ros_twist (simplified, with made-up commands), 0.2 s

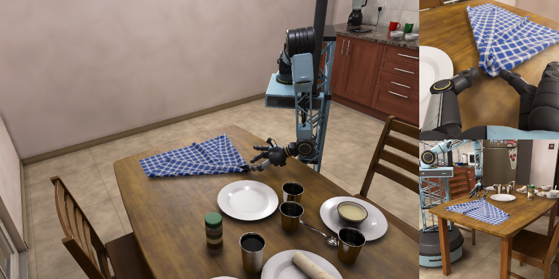R 190 514 54, 86 2 -51, 0 -100 -3, 44, tips 0 -35 176, 30 120 161, 0 33 178, -30 124 157. Camera 0 1835 968, 26 -83 -50, -96 -27 -5

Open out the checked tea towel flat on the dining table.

twist: {linear: {x: -0.065, y: -0.003, z: 0.115}, angular: {x: 0.04, y: 0.00, z: 0.10}}
gripper: {position: 0.044}
thumb: {thumb_x: 0.000, thumb_y: 0.000, thumb_z: 0.000}
index: {index_x: 0.000, index_y: -0.005, index_z: 0.005}
middle: {middle_x: 0.000, middle_y: 0.000, middle_z: 0.000}
ring: {ring_x: 0.000, ring_y: 0.000, ring_z: 0.000}
